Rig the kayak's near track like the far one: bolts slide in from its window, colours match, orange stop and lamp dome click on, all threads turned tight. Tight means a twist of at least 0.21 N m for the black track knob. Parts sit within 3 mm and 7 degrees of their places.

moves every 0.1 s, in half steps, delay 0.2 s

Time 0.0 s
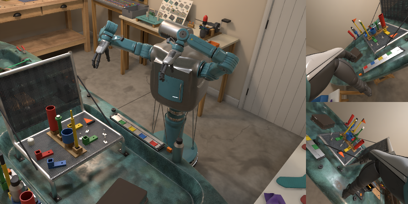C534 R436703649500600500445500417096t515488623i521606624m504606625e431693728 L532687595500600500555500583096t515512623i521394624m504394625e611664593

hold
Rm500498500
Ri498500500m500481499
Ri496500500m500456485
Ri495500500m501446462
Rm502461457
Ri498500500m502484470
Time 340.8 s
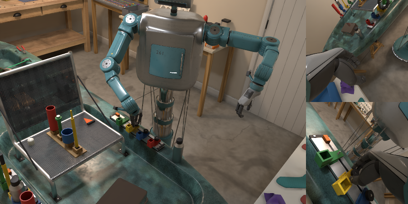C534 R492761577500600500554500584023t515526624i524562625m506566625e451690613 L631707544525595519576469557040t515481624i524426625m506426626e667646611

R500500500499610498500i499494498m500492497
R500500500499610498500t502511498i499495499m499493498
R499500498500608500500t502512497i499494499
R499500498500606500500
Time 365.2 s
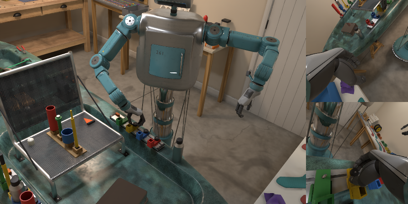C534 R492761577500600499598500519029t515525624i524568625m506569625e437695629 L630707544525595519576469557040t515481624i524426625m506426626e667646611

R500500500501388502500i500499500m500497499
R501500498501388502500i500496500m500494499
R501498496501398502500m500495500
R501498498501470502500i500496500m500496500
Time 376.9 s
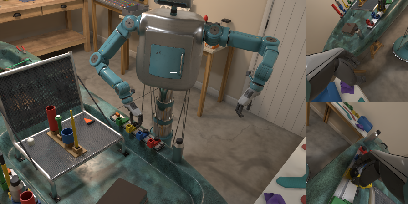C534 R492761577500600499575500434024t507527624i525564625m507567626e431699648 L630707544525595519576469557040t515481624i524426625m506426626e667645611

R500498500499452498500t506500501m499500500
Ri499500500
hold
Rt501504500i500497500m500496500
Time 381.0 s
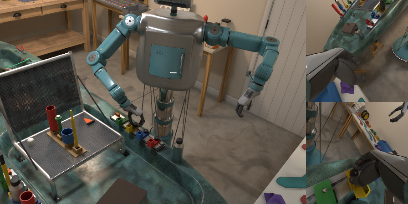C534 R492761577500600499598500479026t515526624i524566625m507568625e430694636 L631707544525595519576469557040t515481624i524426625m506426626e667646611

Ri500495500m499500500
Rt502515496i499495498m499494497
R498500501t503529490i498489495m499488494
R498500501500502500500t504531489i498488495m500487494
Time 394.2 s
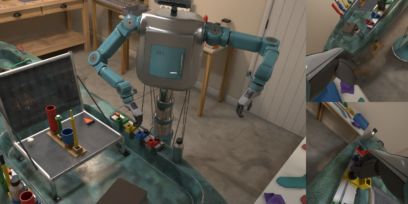C534 R494761577501600499572499430000t530552618i524559625m507559624e429696645 L631707544525595519576469557040t515481624i524426625m506426626e667646611

R484508500501416504500t486484506i500495500m500498501
R481506493501446502500t488493504i500494500m500495500
Ri500493499m499494499
R485506490498496501500t488495503i500493499m500494499
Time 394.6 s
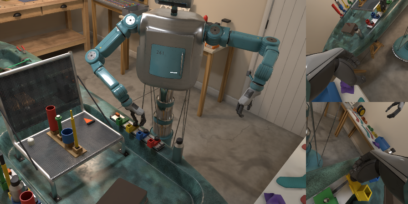C534 R494760579500600501597500477005t527543621i524562626m507565626e428690634 L631707544525595519576469557040t515481624i524426625m506426626e667646611

Rm500495500
Rt488494503m500501500
Rt488495503i499495500m500501499
Rt488496503i499494500
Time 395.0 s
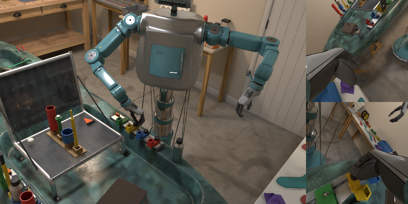C534 R494760579501600500598499478000t527545621i525557625m507561626e428689634 L631707545525595519576469557040t515481624i524426625m506426626e667646611

Rt488496503
Rt488494502i499496499
Rt489508497i497488496m499492498
Rt492521489i495481492m499485494
Rt494530482i494477489m499481491
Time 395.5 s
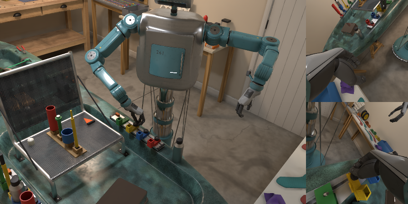C534 R493760579501600500598500478000t528546623i525556627m507563625e428689634 L631707545525595519576469557040t515481624i524426625m506426626e667646611

Ri494477489
R489504491499504502500t493528483
R486506494499522502500t493526484
R484504496499540502500m496486493
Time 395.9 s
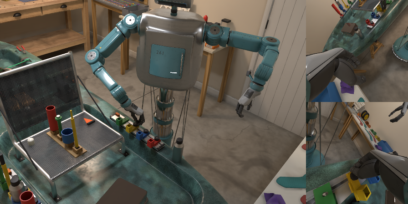C534 R494761578501600500598499478000t528551621i525556627m509558624e428690633 L631707544525595519576469557040t515481624i524426625m506426626e667646611

R484504496501532502500
R484504496501514502500
hold
R484504494499504502500t494526484
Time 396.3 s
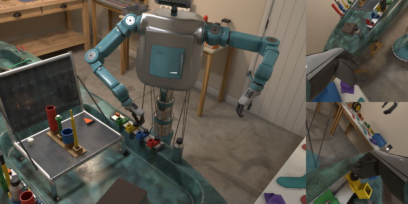C534 R494761578501600500592499460000t527550621i525556627m508558624e427690637 L631707544525595519576469557040t515481624i524426625m506426626e667646611

R484504494499520502500
R482504495499536502500
R482504495501528502500
hold
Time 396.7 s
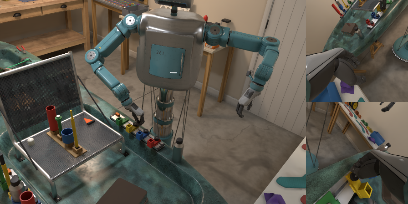C534 R494761578501600500589499454000t527550621i525557627m508558624e427691638 L631707544525595519576469557040t515481624i524426625m506426626e667646611

hold
R481504497499504502500
R481506497499522502500i493475489
R481506497501536504500
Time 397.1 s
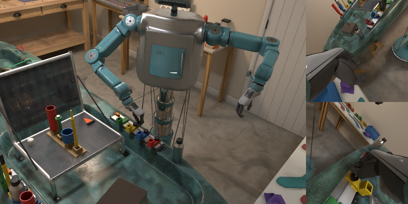C534 R495760578501600500583499444000t526550621i525557627m508558624e427692640 L631707544525595519576469557040t515481624i524426625m506426626e667646611

R481506497501528504500
hold
hold
R482506501501504504500
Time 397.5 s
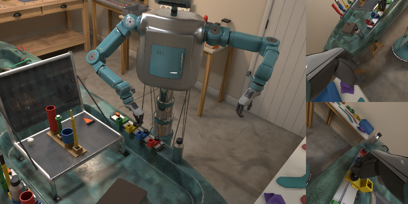C534 R494760577501600500573499431000t527551621i526557627m507558624e428695644 L631707544525595519576469557040t515481624i524426625m506426626e667646611

R482506501501520504500
R482506501501534504500
R482506501501528504500
hold
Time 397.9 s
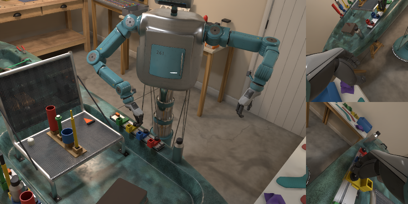C534 R494760577501600500568499427000t527551621i526557627m507558624e428696645 L631707544525595519576469557040t515481624i524426625m506426626e667646611

hold
hold
hold
Rt497521487i494477490m498487493
Rt493502497i497494497m499497497
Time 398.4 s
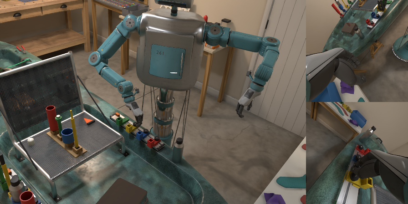C534 R494760577501600499559499419000t526551621i526557627m508558624e430698648 L631707544525595519576469557040t515481624i524426625m506426626e667646611

R482506503t489480503i500507498m500509500
Rt489472504i502514499m500512501
Rt487468506m500512502
Rt485466505m499506501
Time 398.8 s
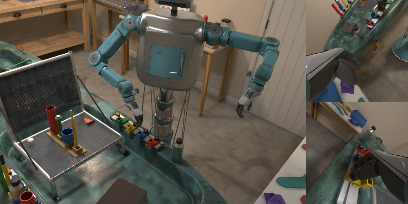C534 R494761577501600499559499419000t527550618i523561626m507563624e430698648 L631707544525595519576469557040t515481624i524426625m506426626e667646611

Rt483466504
Rt483473501m499500500
R498504501500500500500t497498500
Rt504510501
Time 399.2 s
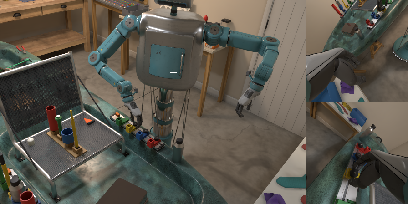C534 R492761577500600500558500419042t512514624i524571626m507571625e429698648 L630707544525595519576469557040t515481624i524426625m506426626e667646611

Rt506512501
Rt504508500
hold
hold
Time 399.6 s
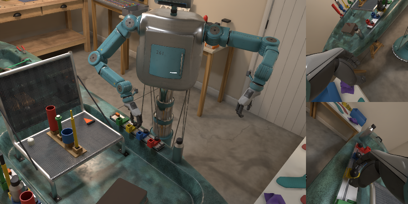C534 R492761577500600500558500419036t514520625i524571626m506571625e429698649 L631707544525595519576469557040t515481624i524426625m506426626e667646611

R502500499500498500500
R502500499500494500500
R502500499500472500500
R500502500500438500500
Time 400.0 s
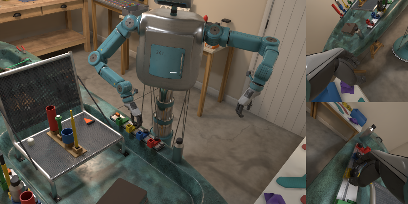C534 R492761577500600500560500420034t515523624i524571626m506571625e429698648 L631707544525595519576469557040t515481624i524426625m506426626e667646611

R498502499501416502500e483450432
R496500499501410502500
R500498500501426498500
R502496499501460498500
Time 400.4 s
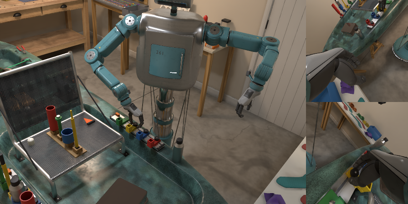C534 R492762577499600500593501462034t515523624i524571626m506571625e426689636 L631707544525595519576469557040t515481624i524426625m506426626e667645611

hold
R500500500
hold
hold
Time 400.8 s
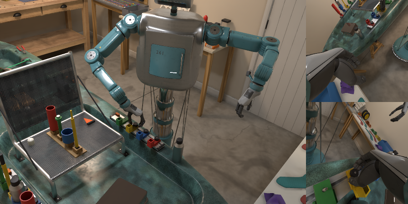C534 R492761577500600500598500479034t515523624i524571626m506571625e428688632 L631707544525595519576469557040t515481624i524426625m506426626e667645611

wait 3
Rt500504500i500493499m500495500
hold
Rt500504500i500494500m500495500
Rt500501500i500495500m500495500
Rt500499500i500495500m500495500
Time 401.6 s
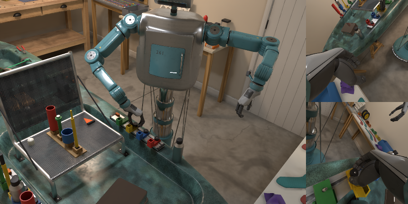C534 R492761577500600500598500479027t515525624i524566625m506568625e428688632 L631707544525595519576469557040t515481624i524426625m506426626e667645611

Ri500499500m500495500
Rt501506499i500497499m500498499
Rt502522494i498490497m500492496
Rt503529490i498486495m499488494
hold
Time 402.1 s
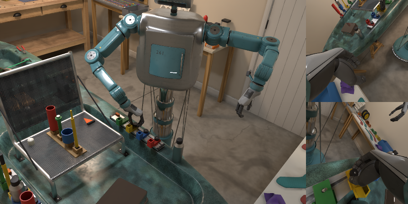C534 R492761577500600500598500479022t515526624i524563626m506563626e428688632 L631707544525595519576469557040t515481624i524426625m506426626e667645611

R500500500500506500500i498485495m500488495
R502498499500516500500t502526491
R502498499498522501500
R500500500498520499500
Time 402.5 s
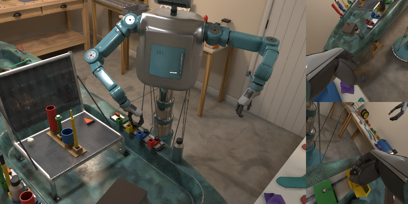C534 R492761577500600500596500474019t515528624i525562625m507562625e427688633 L631707544525595519576469557040t515481624i524426625m506426626e667645611

R500500500499516498500
R499498498500514500500
R499500498500514500500t506527491m499487494
R499500498500514500500t507530488i496485494m498485493
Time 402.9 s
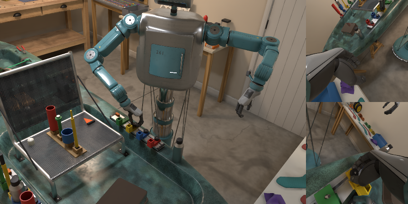C534 R492761577500600500593500463019t513528624i525561625m507563625e426689635 L631707544525595519576469557040t515481624i524426625m506426626e667645611

R499498498500514500500t508534486i496483493m498483492
R499498498500514500500t509537484i496482493m498482491
R499500496500514500500t511537484
R499498496500516500500m500482491
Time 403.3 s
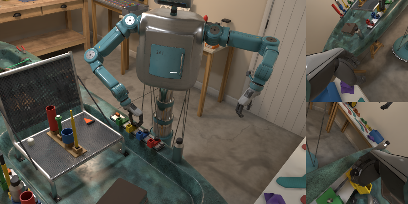C534 R492761577500600500588500452018t511529624i525560625m505562625e426690638 L631707544525595519576469557040t515481624i524426625m506426626e667645611

R499498496498516501500i496482492
R499500496498516501500
R499498498500516500500
R499498498500514500500t514537483
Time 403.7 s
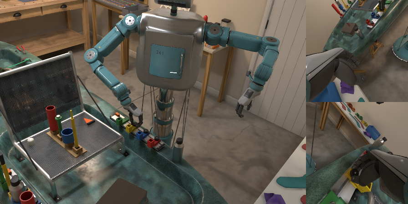C534 R492761577500600500583500445017t510529624i526559625m507562625e426691639 L631707544525595519576469557040t515481624i524426625m506426626e667645611

R499500498500514500500
R499498498500516500500
R499498496500516500500t516537483m498481490
R499498496500516500500
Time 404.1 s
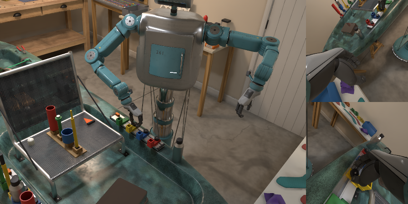C534 R492761577500600500577500436017t509529623i526559625m508563625e426692642 L631707544525595519576469557040t515481624i524426625m506426626e667645611

R497498497498514501500t518537483i494482492m497480490
hold
Rt520537482
hold
